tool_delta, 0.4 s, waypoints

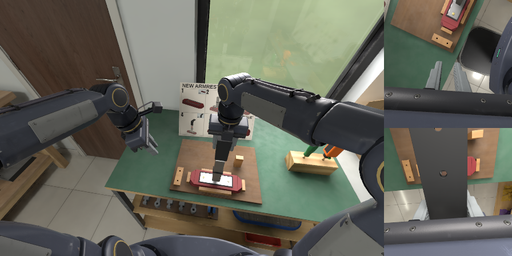R 107 442 349, 0 100 0, 99 0 -16, 48. L -128 437 334, 31 95 6, 19 0 -98, 21. Base. Camera 719, 0 71 70, 100 0 0

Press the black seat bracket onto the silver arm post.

R501500505500499500490 L501500500499500500500 B500500500
